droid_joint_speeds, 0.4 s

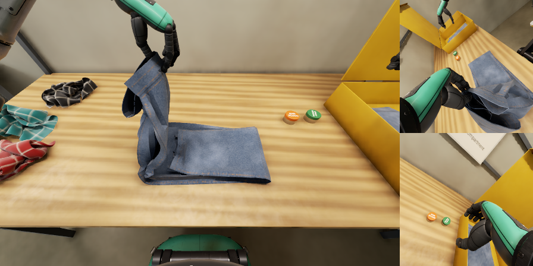R joints 68 110 -42 120 -94 58 -150, 448 -453 1107, 20 -4 -98, 96 -18 20, 60, tips 15 10 125, 21 84 126, 4 84 126, -12 84 122, -28 87 109. L joints 91 36 -52 89 103 -97 -33, 491 95 1109, 0 7 -100, -1 100 7, 3, tips 16 -40 123, 21 -58 125, 4 -58 125, -13 -53 122, -27 -54 109. Torso joints 226. Base. Head 0 42. Camera 146 0 1272, 64 0 -77, 0 -100 0

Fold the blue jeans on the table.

[0.00, 0.00, 0.00, 0.00, 0.00, 0.00, 0.00, 0.38, 0.000, 0.000, 0.000, 0.000, 0.000, 0.000, 0.000, 0.000, 0.000, 0.000, 0.000, 0.000, 0.000, 0.000, 0.000, 0.10, -0.38, -0.21, -0.14, -0.16, 0.07, 0.17, 1.00, 0.000, 0.000, 0.000, 0.000, 0.000, 0.000, -0.001, 0.003, 0.001, 0.000, 0.000, 0.000, 0.000, 0.000, 0.000, 0.001, 0.000, 0.000, 0.000, 0.00, 0.00]
